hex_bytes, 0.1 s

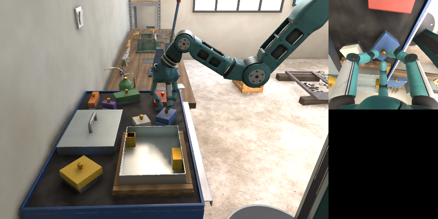R 10 446 825, 4 99 -14, 96 -8 -28, 26, tips 0 -21 152, 18 10 153, -19 11 153. Base. Camera 1485, 0 49 87, 100 0 0

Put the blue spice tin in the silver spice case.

80D7FA84D8037FC7F2D36800800800800800800800800800800800800
